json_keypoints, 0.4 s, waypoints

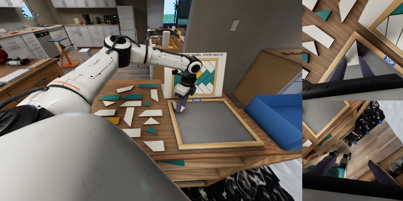R 299 -223 308, 0 0 -100, 0 -100 0, 128. L 550 242 56, 0 0 -100, 100 6 0, 47. Base. Head 46 42. Camera 128 60 493, 52 53 -67, 72 -70 0
{"right": {"points": [299.2, -222.5, 428.1, 299.3, -148.5, 308.1, 299.3, -296.5, 308.1]}, "left": {"points": [549.6, 241.7, 176.0, 583.3, 243.9, 56.0, 516.3, 240.1, 55.9]}, "base": [0.0, 0.0, 0.000], "head": [0.800, 0.733]}

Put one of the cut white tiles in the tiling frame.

{"right": {"points": [299.1, -222.5, 428.1, 299.2, -148.4, 308.1, 299.1, -296.4, 308.0]}, "left": {"points": [550.7, 242.4, 174.0, 579.6, 244.1, 54.1, 522.5, 240.9, 54.0]}}
